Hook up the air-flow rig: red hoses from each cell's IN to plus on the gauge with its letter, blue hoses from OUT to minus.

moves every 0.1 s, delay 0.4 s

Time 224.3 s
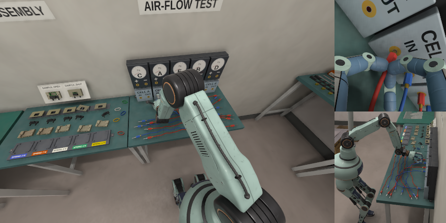C554 R483660404484535592582453532002t500488633i504502630m489505633e512558320 E490554

Rt500513492i488493491m518491487
R498502515
Ri487492490m519490487
Rt500514492i486492490
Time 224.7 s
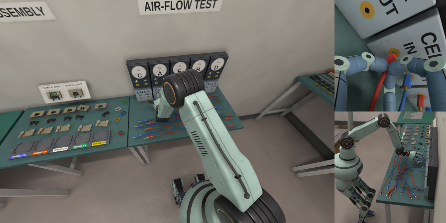C554 R482659408484535592582453532003t500488632i504502630m489505633e512558321 E490554

R498502512m520489486
R499502508
R500502505t500512493i488493492m517491489
R500502502t500510494i491495494m515492491
R501502499t500509495i492496495m513494492
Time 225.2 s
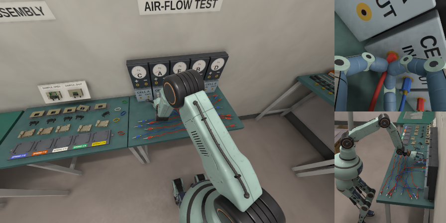C554 R482660408484536592582453532003t500488632i504502629m489505632e512559321 E490554

R501502496t500507495i493496496m512494493
R501502496t500507495i494497496m510495493
R501502496t500506496i494497497m509495494
Rt500502497i499500498m505497495
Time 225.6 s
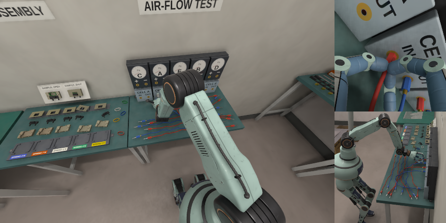C554 R482659406484535592582453532002t500488633i504502630m489505633e512558320 E490554

Rt500495499i508505500m497502497
Rt500490499i514508500m491504498
Rt500490500i514508502m489505499
hold
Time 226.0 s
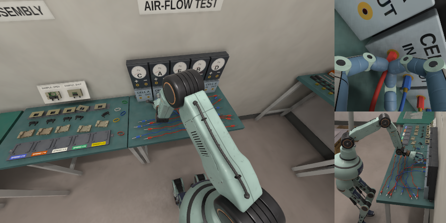C554 R483660405484534593583453532002t500489633i504502632m491506634e512558320 E490554

Rm496502501
hold
hold
hold
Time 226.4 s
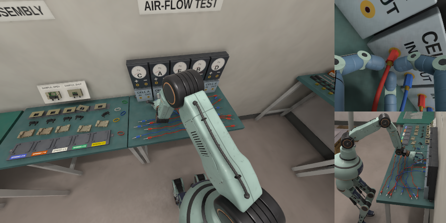C554 R483660405484535592583453532019t500481632i515508632m485509632e512558320 E490554

R500499499t500501500
R501498498
R501495497t500495500i505503500m495503500
R501488495t500488503i515509508m485509508
R501481493500499500500t500482511i519511514m481511514
R502474489497497500500t500483512
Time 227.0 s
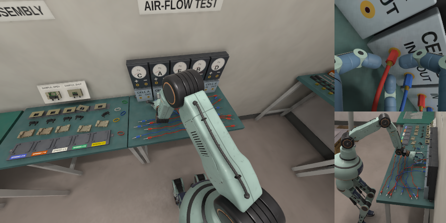C554 R483660404484535592583453532028t500478633i519511633m481511633e512558320 E490554

R502470487494495499500t500489510
R500475482491492497500t500495504
R497485479489490496500
R494492479488489495500
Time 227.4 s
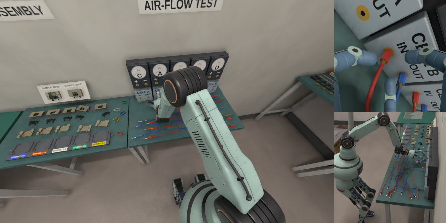C554 R483655402484535592582453532052t500468637i530517640m469518640e513553317 E490554

R492495480488489494500t500498500
R491496481488489494500
R491497482488488493500
R491497483489488493500
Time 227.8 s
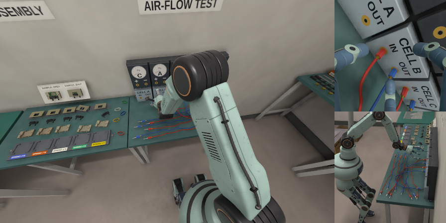C554 R483645394475546585576455546072t500457647i538522647m461522647e519538310 E490554

R491497483490488492500
R490497484491488491500
R489497484491488491500
R488498485492488491500
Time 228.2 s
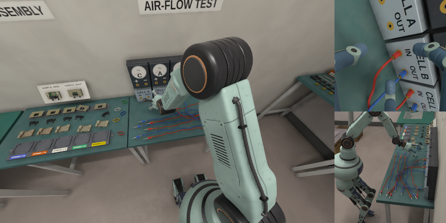C554 R479644385467563571563458566073t500456646i538522647m461522647e523530304 E490554

R488497486493488490500
R487497486493488489500
R486497486494488489500
R484498486495489489500
